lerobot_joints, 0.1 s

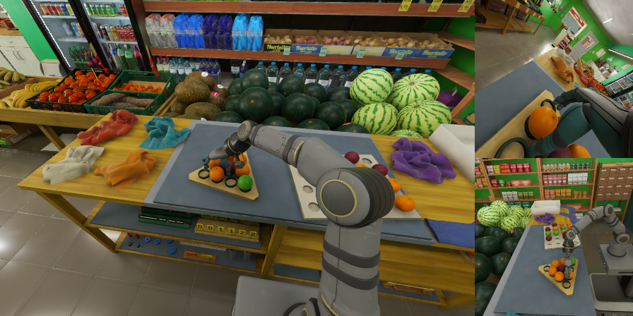R joints 4 32 41 85 16 46 -63, 468 309 77, 1 5 -100, 13 99 5, 73, tips 13 -4 105, 18 82 105, 3 82 105. Torso joints 381. Base. Camera 22 171 577, 72 10 -69, 14 -99 0
{"j1.pos": 4.4, "j2.pos": 31.9, "j3.pos": 41.0, "j4.pos": 84.9, "j5.pos": 15.7, "j6.pos": 46.1, "j7.pos": -63.4, "grip.pos": 90, "thumb_x.pos": 12.9, "thumb_y.pos": -3.7, "thumb_z.pos": 104.6, "index_x.pos": 18.1, "index_y.pos": 82.0, "index_z.pos": 105.3, "middle_x.pos": 3.3, "middle_y.pos": 81.5, "middle_z.pos": 105.4, "t1.pos": 381.4, "forward.pos": 0.0, "left.pos": 0.0, "turn_left.pos": 0.0}

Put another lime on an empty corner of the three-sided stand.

{"j1.pos": 12.8, "j2.pos": 26.6, "j3.pos": 42.7, "j4.pos": 86.3, "j5.pos": 20.0, "j6.pos": 51.5, "j7.pos": -66.7, "grip.pos": 91, "thumb_x.pos": 12.9, "thumb_y.pos": -3.3, "thumb_z.pos": 104.6, "index_x.pos": 18.1, "index_y.pos": 82.6, "index_z.pos": 105.2, "middle_x.pos": 3.3, "middle_y.pos": 82.3, "middle_z.pos": 105.4, "t1.pos": 381.4, "forward.pos": -0.1, "left.pos": -0.1, "turn_left.pos": 0.0}
